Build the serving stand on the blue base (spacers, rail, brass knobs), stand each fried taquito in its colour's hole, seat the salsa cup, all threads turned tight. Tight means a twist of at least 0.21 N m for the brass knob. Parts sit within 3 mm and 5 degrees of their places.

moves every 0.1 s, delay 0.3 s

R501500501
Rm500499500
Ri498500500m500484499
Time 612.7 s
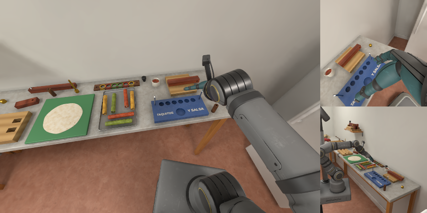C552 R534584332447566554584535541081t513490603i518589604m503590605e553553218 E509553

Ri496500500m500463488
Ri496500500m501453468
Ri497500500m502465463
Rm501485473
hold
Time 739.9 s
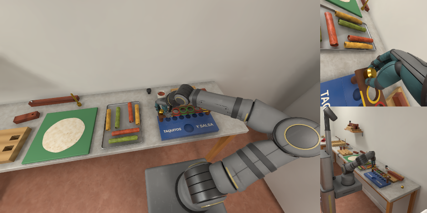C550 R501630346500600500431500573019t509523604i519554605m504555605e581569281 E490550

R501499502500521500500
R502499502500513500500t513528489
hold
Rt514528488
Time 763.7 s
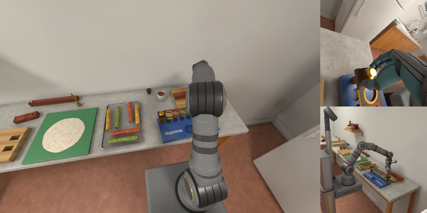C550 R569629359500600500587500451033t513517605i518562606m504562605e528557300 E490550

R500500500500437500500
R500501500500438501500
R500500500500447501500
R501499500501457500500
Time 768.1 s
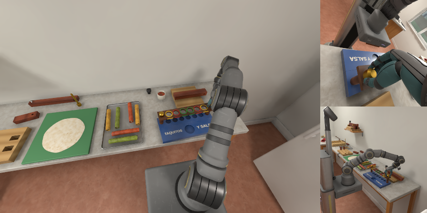C550 R569629358500600500437500422020t512521604i518554606m503554605e552571311 E490550

R500499501500564500500t504515496
R500500501500564500500
R500500500500564500500
R500500500500564500500
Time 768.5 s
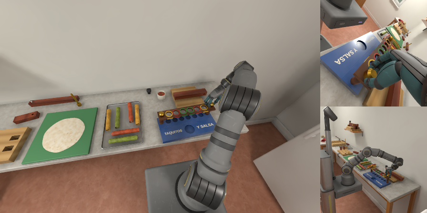C550 R569629359500600500402500479020t511522604i518554606m503554605e554564303 E490550

R500500500500564500500
R500500500500564500500
R501500499500563499500
R501500499499561499500
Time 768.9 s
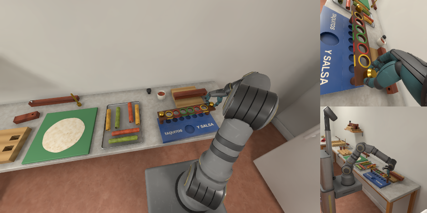C550 R569629359500600499417500556020t512521604i518554606m503554605e548553290 E490550

R501500499500553499500
R500500499500542499500
R500500499500534499500
R500501499500531499500
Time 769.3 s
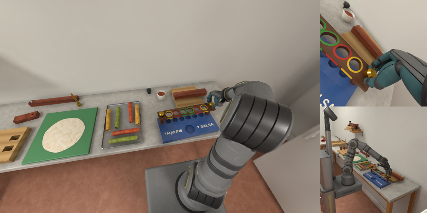C550 R569629359499600499482501598020t512522604i518555606m503555605e540547275 E490550

R500501499500531499500
R500500499499531499500
R500500499499531499500
R501500499499532499500t504514496
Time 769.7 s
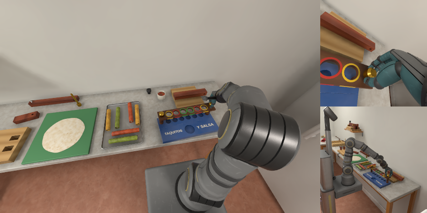C550 R569629359499600500530500595020t513523604i519555606m503555605e537546269 E490550

R501500499499540499500
R501500499499551499500
R501500500499560499500
R501500500499563498500
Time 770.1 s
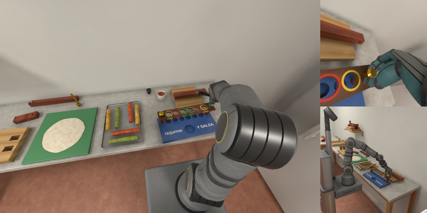C550 R569629359499600500564500577020t513523604i519555606m503555605e536546270 E490550

R500500500499564499500t501514496i498484495m500497499
R500500500499564499500
R500500500499564499500
R500500499499563499500
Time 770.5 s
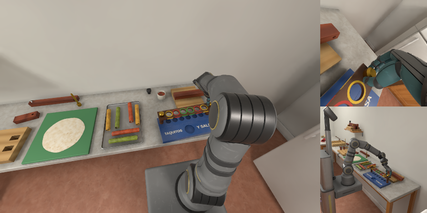C550 R569629359499600501598501519020t515522604i519555606m503554605e536548281 E490550

R500500499500563500500
R500500499500563500500
R500500500500556500500
R500500500499544500500t501514496i500487496
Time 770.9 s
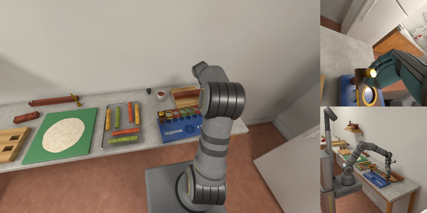C550 R570629359500600500582500443020t514522604i517555606m503554605e536556298 E490550

R500499500500528500500t500506499i500494499m500499500
Rt501500500i499500500m500501500
R500500500500504500500t501499500i499501500
Rt501498500i499502500m500502500
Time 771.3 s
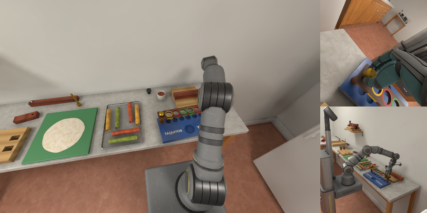C550 R569629359500600500525500403020t514522604i518554606m503554605e539566310 E490550

R500500500t501498500i500502500m500502500
Rt501496500i500504500m500504500
Rt500495500i500507499m500505500
Rt499498500i501505499m500505500
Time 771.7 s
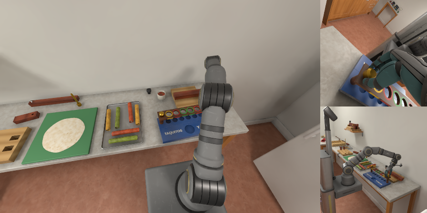C550 R570629359501600500513500401024t514519605i517556606m503555605e541568311 E490550

Ri501502499
Rt499501500
hold
Rm501500500
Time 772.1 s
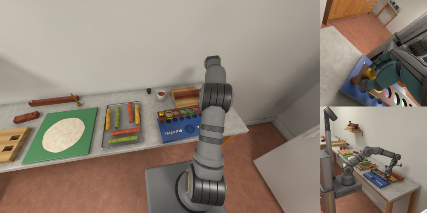C550 R570629359500600500514500401034t514515605i517562606m503560605e541568311 E490550

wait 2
R500500500500489500500
R500500500500476500500
R500499500500459500500
R500499500500447500500
R500499500500439500500
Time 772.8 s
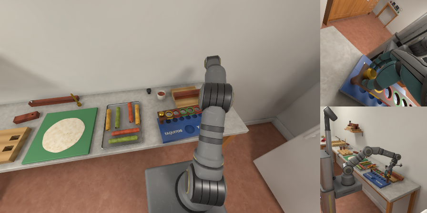C550 R570630359500600500516500401033t513516605i518562605m504562605e540567311 E490550

R500499500500437500500
R500499500500436500500
R500500500500436500500
R500500500500436500500
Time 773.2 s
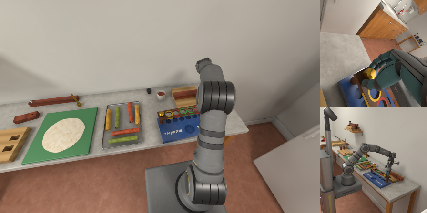C550 R570630359500600500569500428033t513516605i518562605m504562605e536559302 E490550

R500500500500437500500
R500500500500437500500
R500500500500438501500
R500500500500447501500
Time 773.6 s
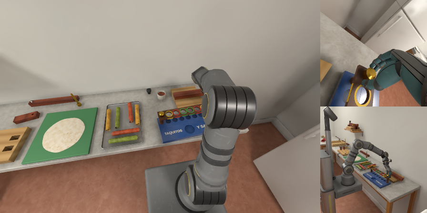C550 R570629359500600500600500499033t513516605i518562605m504562605e535549286 E490550

R501500501501458500500
R500500501501466500500
R501500501500468500500
R501499501500468500500
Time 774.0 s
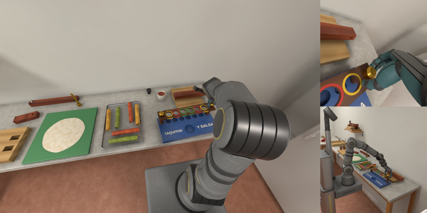C550 R569629359499600499573501568033t513516605i518562605m504562605e536546272 E490550

R501500501500468500500
R500500501500468500500
R500500501500467500500
R500499501500458500500
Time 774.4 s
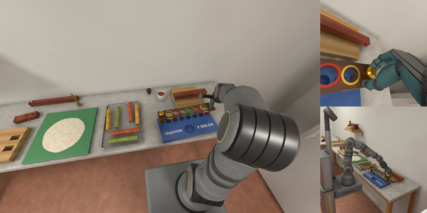C550 R569630359500600500539501592033t513516605i518562605m504562605e537546269 E490550

R499499502501447501500
R500499502501439501500
R500499502501436501500
R500500501501435500500
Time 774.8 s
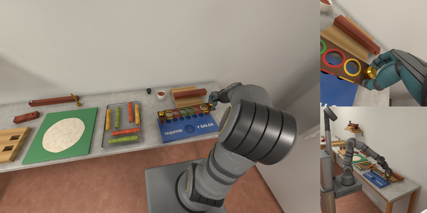C550 R570630358500600499498501600033t513516605i518562605m504562605e538546273 E490550

R500500500500435500500e527524540
R500500500500436500500
R500500500500437501500
R500500500500437501500
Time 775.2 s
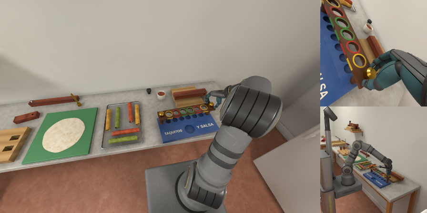C550 R569629359500600500429500570033t513516605i518562605m504562605e545551287 E490550

R500500500499436500500
R500500500499436500500
R499500500500438500500
R499499500500447500500
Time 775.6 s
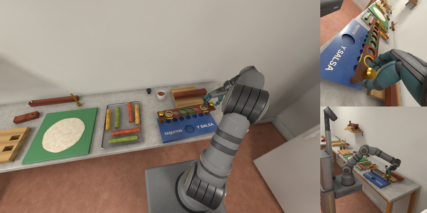C550 R569629359500600500400500498033t513516605i518562605m504562605e553561300 E490550

R499499500500458500500
R500499500500475500500
hold
hold
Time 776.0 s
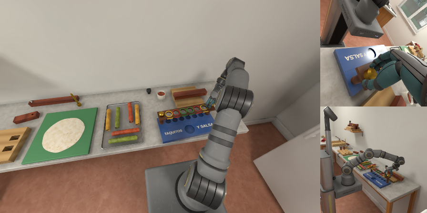C550 R569629359500600500429500429033t513516605i518562605m504562605e554570309 E490550

Rt500503500i500498500m500498500
Rt500505500i500495500m500495500
Rt499505500
Rt499505500i500495500m500495500
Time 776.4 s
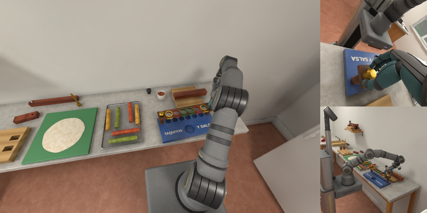C550 R569629359500600500447500415033t513516605i518562605m504562605e552571311 E490550

Rt500502500i500495500m500495500
Rt500499500i500495500m500495500
Rt500505498i500498499m500500499
Rt501512497i499495498m500499499
R500500501500501500500t501518495i499492497m500497498
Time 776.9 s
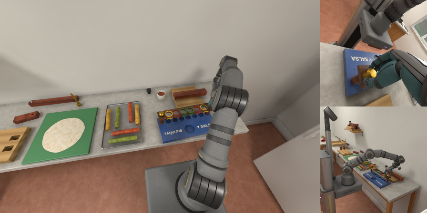C550 R569629359500600500446500416023t513520605i518556606m504555606e552571311 E490550

R500500500500510500500t501516496
R500500500500521500500i500491497m500495498
R500500499500538500500m500496499
R499500500500552500500
R499499500500561500500i499491498
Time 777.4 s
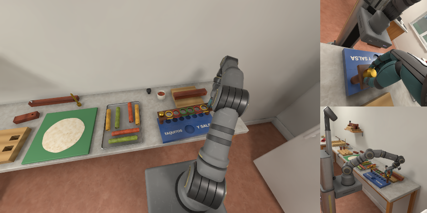C550 R569629359500600500441500419020t512523604i518556605m504556605e553571311 E490550

R499499500500564500500
R499499500500564501500
R499500500500564501500
R499500500500563500500
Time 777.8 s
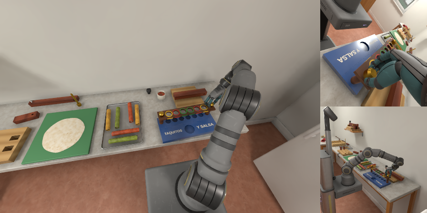C550 R569629359501600500405501470020t511523604i518555605m504555605e555566305 E490550

R499500501500563500500
R499500501500563500500t504515496
R500500501500564500500
R500500500500563500500
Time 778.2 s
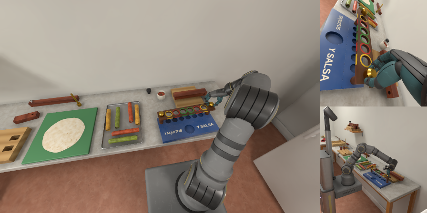C550 R569629359500600500412500548020t511523604i518555605m503555605e551555293 E490550

R500501500499561500500
R500501500499552500500
R500501500500542499500
R500501500500534499500
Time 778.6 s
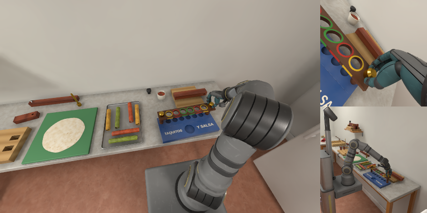C550 R569629359500600500473500596020t512523604i518556605m503555605e542548278 E490550

R500501500500531499500
R500501501499531500500
R500501501499531499500
R500501501499532499500
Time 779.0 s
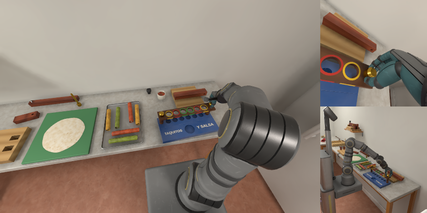C550 R569629359499600500525500597020t512524604i518557605m503556605e537546270 E490550

R501500501499532499500
R501500501499540499500t503512496i499489496m500495498
R501500501499551499500
R502500501499560498500
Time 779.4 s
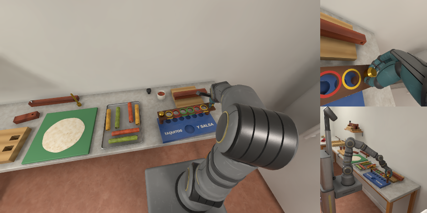C550 R569629359499600501560500580020t512524604i518557605m503556605e536546270 E490550

R502500501499563498500
R501500500499564498500
R501500500499564499500
R501500500499564499500
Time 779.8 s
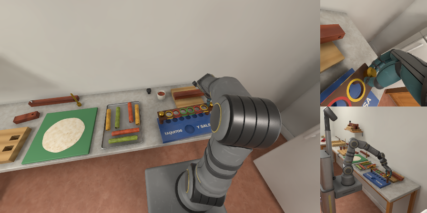C550 R569630359499600501596501529020t513523604i518556605m503555604e536547277 E490550

R501500500499564500500
R501500500500564500500
R501499500500563500500
R500499499499555500500
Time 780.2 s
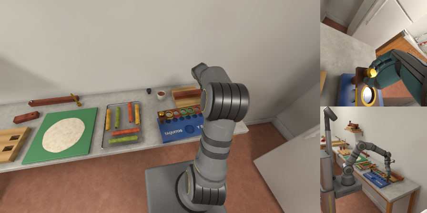C550 R569630359500600500587500451020t513523604i518556605m503555604e536554294 E490550

R500499499499544500500t502513497i499491498m501497499
R500499500500528500500t501506499i500496499m500499500
R500499500500514500500t499500500i500501500m500501500
Rt500499500
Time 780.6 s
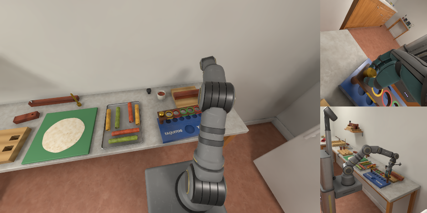C550 R569630359500600500531500405020t513523604i518556605m503555604e539564308 E490550

Rt500498500i500502500m500502500
R501500500t500498500i500502500m500502500
Rt500497500i500503500m500504500
Ri500502500
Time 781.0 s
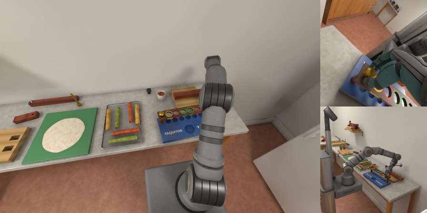C550 R569630359500600500513500401024t513521604i518558605m503556605e541568311 E490550

Rt500497500m500503500
Ri500501500m500502500
Ri500501500
Ri500501500m500501500
hold
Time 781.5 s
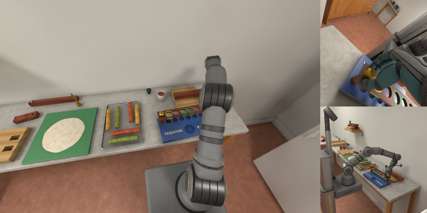C550 R570630359500600500513500401031t512517604i518560605m503561605e541568311 E490550

hold
R500500500500489500500
R500500500500476500500i500501500
R500499499500459500500
R499499499500447500500
R500499500500439500500
